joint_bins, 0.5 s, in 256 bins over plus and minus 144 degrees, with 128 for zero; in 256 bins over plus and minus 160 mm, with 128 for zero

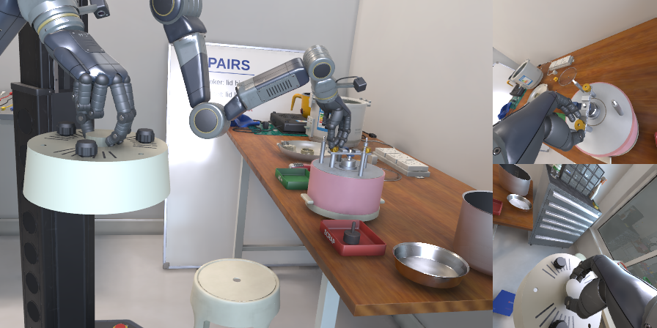R joints 69 42 -54 127 46 -103 12, 408 -268 306, 0 0 -100, 99 15 0, 32, tips 14 24 124, 23 70 125, 6 71 125, -10 43 56, -22 42 51. L joints 8 28 18 93 -40 -96 47, 449 456 193, 0 -1 -100, -7 -100 1, 22, tips 16 -28 124, 24 -65 125, 6 -65 125, -10 -41 63, -22 -39 57. Torso joints 638. Base. Camera 927 -674 460, -53 80 -28, 81 58 9

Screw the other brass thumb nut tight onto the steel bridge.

128 128 128 128 128 128 128 44 127 128 127 128 128 128 128 128 128 128 128 128 128 128 128 126 135 130 117 119 120 149 56 128 128 128 128 128 128 128 128 128 128 129 130 128 128 129 128 128 128 128
